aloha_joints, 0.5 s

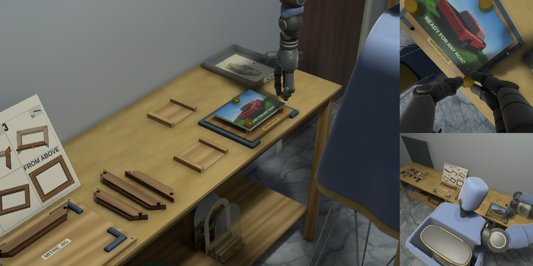R joints 113 52 -124 133 -70 -1 -151, 551 -284 88, 0 0 -100, 75 -67 0, 14, tips 0 -18 175, 15 18 177, -15 19 178. Torso joints 651. Base. Camera -494 1402 1253, 53 -63 -56, -76 -65 0
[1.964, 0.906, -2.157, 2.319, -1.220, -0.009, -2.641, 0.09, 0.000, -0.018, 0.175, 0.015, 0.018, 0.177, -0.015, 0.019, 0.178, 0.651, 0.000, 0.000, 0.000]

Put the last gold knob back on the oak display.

[1.951, 0.905, -2.159, 2.316, -1.214, -0.021, -2.662, 0.00, 0.000, -0.007, 0.171, 0.015, 0.011, 0.174, -0.015, 0.009, 0.174, 0.651, 0.000, 0.000, 0.000]
